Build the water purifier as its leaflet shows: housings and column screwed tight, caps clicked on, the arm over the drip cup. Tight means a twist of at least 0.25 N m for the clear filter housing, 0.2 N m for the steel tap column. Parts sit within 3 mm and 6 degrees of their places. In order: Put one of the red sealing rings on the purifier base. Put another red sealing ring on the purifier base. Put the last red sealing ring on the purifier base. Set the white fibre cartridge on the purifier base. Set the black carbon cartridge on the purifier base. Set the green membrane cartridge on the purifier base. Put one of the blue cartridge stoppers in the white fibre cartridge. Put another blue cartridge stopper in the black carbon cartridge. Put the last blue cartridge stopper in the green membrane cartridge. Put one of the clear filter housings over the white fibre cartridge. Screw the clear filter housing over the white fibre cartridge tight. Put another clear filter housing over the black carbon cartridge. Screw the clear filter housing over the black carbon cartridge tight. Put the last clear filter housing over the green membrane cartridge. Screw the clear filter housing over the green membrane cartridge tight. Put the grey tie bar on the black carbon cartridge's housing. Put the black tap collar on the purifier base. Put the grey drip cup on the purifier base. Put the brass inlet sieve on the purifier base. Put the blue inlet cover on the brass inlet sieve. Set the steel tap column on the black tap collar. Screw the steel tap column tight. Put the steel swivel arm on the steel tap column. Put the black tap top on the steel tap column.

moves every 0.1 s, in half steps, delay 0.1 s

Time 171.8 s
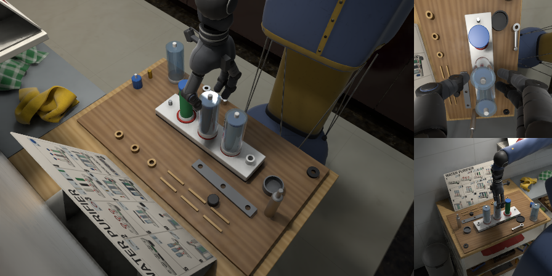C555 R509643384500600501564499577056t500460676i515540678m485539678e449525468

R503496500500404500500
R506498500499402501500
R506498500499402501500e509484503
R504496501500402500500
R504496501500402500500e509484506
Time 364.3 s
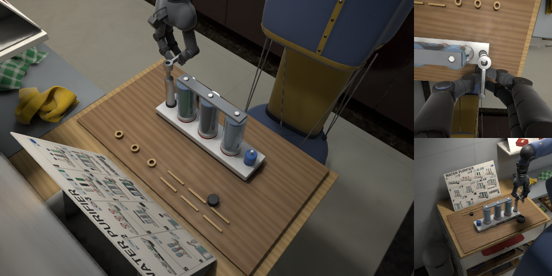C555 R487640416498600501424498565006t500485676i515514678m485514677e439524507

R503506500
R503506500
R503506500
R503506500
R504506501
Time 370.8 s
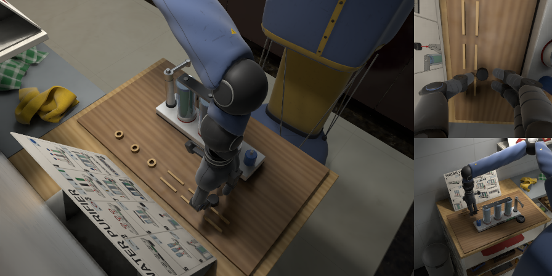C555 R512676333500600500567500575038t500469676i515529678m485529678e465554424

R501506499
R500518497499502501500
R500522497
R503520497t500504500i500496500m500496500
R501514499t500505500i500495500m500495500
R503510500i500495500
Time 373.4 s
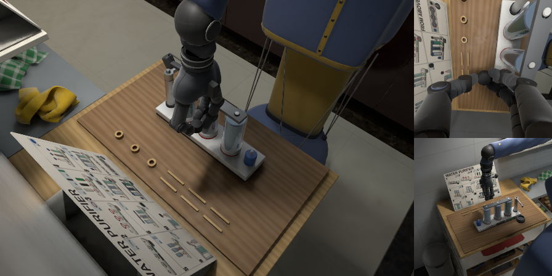C555 R498637367500600498567502574017t500480675i515520677m485519677e448529467

R455474615e457496611
R455492615503500500500e458508610
R457498614e464510612
R459508608e483486609
R465514594e503464598
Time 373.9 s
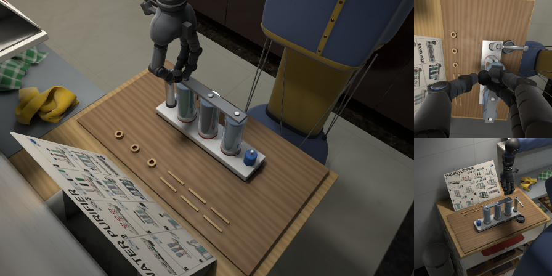C555 R485632397500600498567501575017t500480675i515520677m485519677e439527499

R478514563e505476564
R491512533
R497512511
R500508503
R501504501
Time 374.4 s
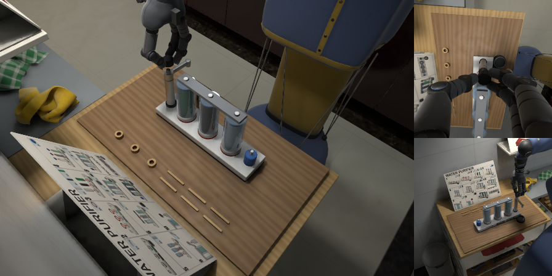C555 R480636409500600499567500575017t500480675i515520677m485519677e439525507

R504502501
R504500501
hold
hold
R501500499
R501502496501498501500
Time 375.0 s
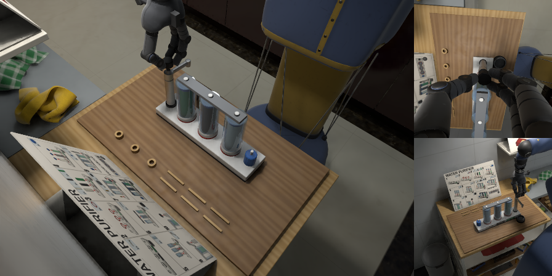C555 R480637410500600500567500575017t500480675i515520677m485519677e439525507

R501504496
R503506497
R503508500
R503508503
R503506500
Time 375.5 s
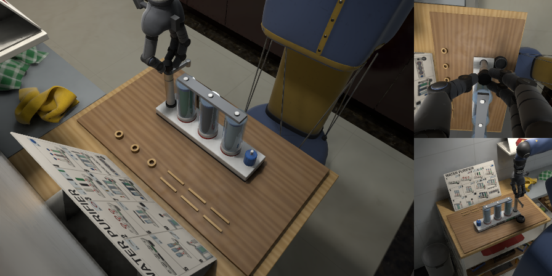C555 R480640409500600500566500575017t500480675i515520677m485519677e438526505

R503506500
R503506500
R503508500
R503494500
hold
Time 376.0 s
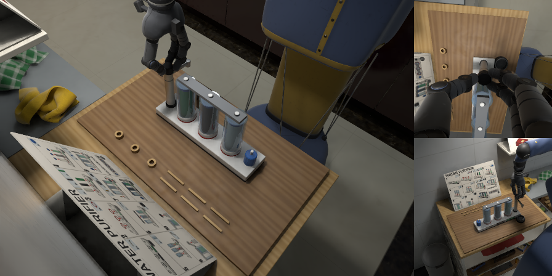C555 R480642409500600500566500575017t500479675i515520677m485519677e438527505

hold
R501498501
hold
hold
hold
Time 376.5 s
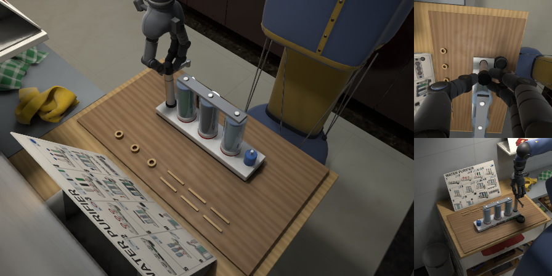C555 R480641409500600500566500575017t500480675i515520677m485519677e438527505

hold
R501500499
R500502497
R503502497
R506500497
R506500500
R506498503499500499500
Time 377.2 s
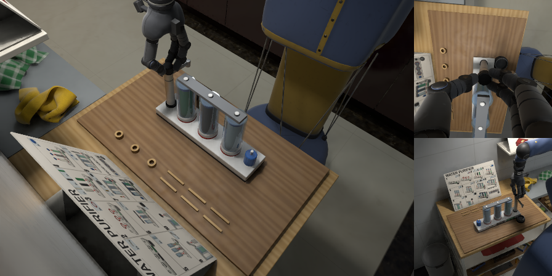C555 R480641408500600500566500575017t500480675i515520677m485519677e438527504

R506498503
R504498504
R503500506
R500500506
R499502504
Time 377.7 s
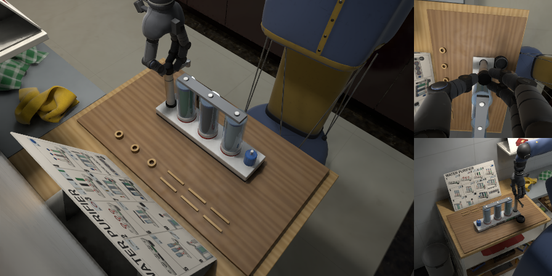C555 R480642409500600499566500575017t500480675i515520677m485519677e437528506

R499500501
R497500500
R499500499
R500500497t500520492i500481493m500482493
hold
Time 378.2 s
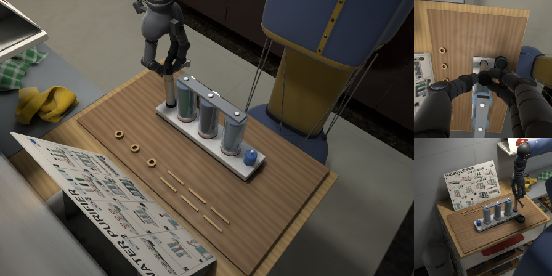C555 R480642409501600500566500575017t500480675i515520677m485519677e437528505

R503500500
R504500501
hold
hold
hold
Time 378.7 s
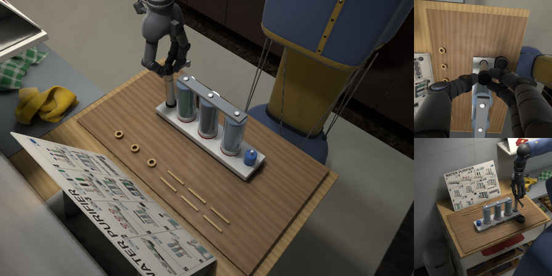C555 R480642409501600500566500575017t500480676i515520677m485519677e437528505

hold
R504498501
R504502501500500503500
hold
R503502500
hold
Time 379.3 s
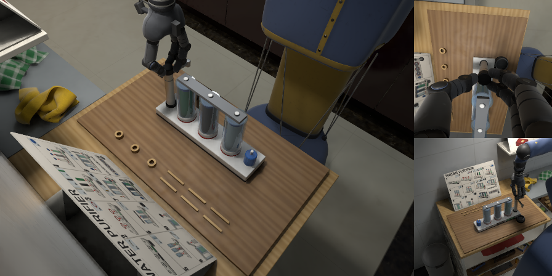C555 R480642409499600500566500575017t500479676i515520677m485519677e437528504

R503498500
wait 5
R501502501
R501506501
R501508501
R503510500
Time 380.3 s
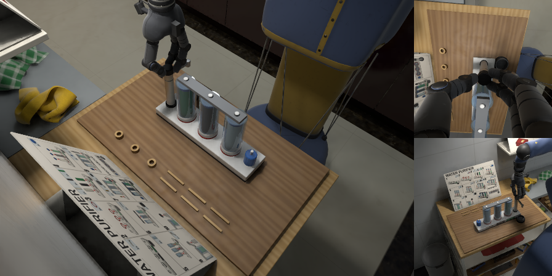C555 R480643409500600500566500575017t500479676i515520677m485518677e437528504

R501510501
R501508501
R501504501
R501500501
R501496501
R501494501500500500500
hold
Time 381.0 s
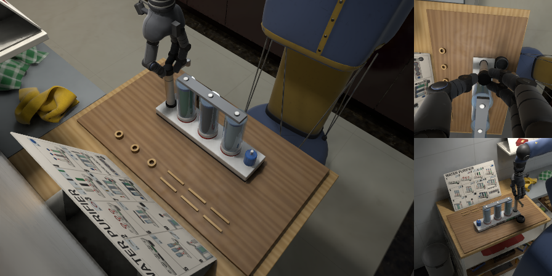C555 R480643409500600500566500575017t500479676i515520677m485518677e437529504

hold
R504496501
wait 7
Rt500515494i500487495m500488495
Rt500504499i500496499m500496499
R501494501t500499500i500501500m500501500
Rt500498500i500502500m500502500
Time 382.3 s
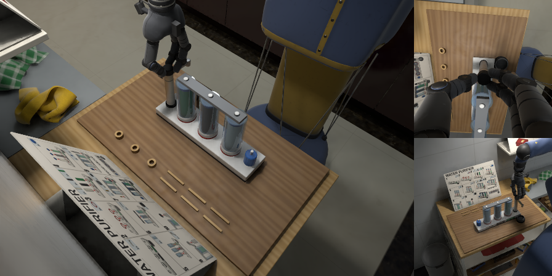C555 R480642409500600500566500575020t500477677i515520678m485519678e437528505

Rt500497500i500503500m500503500
Rt500497500i500504500m500503500
Rm500503500
Ri500502500
hold
Rt500499500m500502500
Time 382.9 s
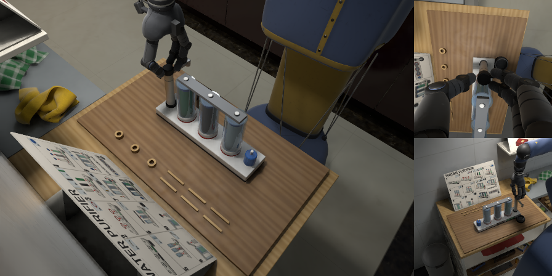C555 R480642409500600500566500575029t500473677i515525678m485525678e437528505

Ri500501500m500502500
Rt500499500m500502500
Rt500499500
Ri500501500
hold
R503496500
R503490500
R503478500m500501500
R506452500
R510426501t500495500i500505500m500506500e526456519
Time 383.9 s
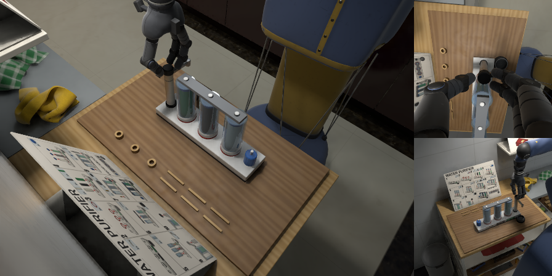C555 R480639409500600500566500575031t500472677i515526678m485526678e438526506

R524406501t500486500i500514500m500514500e536440521
R538402501e538440515
R552418501e547432509
R558442500m500504500e544440504
R557468502e525466497
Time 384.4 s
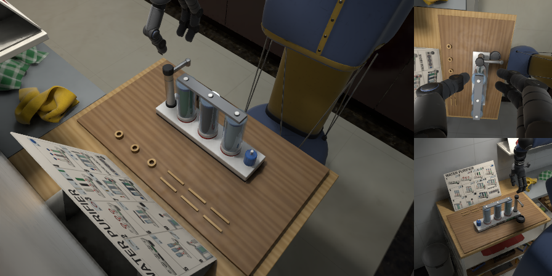C555 R489617409499600500566501575058t500459677i515540678m485540678e450508509

R548486502e510490493
R530496501e500500494
R516498501e497502500
hold
hold
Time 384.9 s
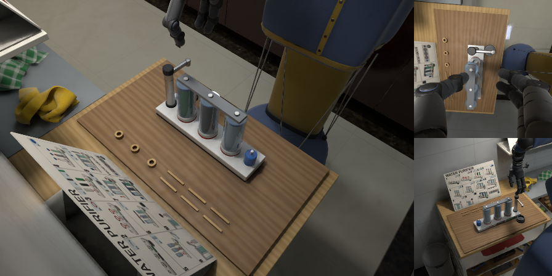C555 R497614410499600500566500575059t500458677i515540678m485540678e452506508

hold
hold
hold
hold
hold
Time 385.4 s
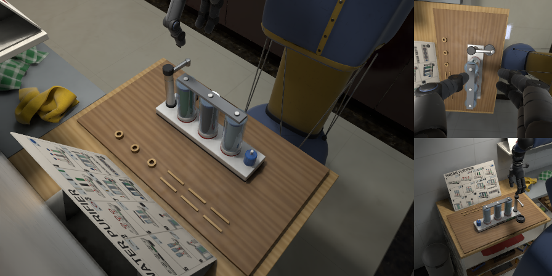C555 R497614410500600500566500575059t500458677i515540678m485540678e452506508

hold
hold
hold
hold
hold
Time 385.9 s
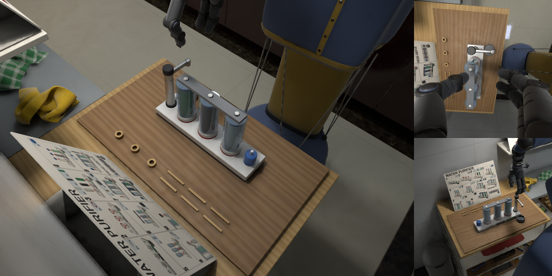C555 R497614410500600500566500575059t500458677i515540678m485540678e452506508

done
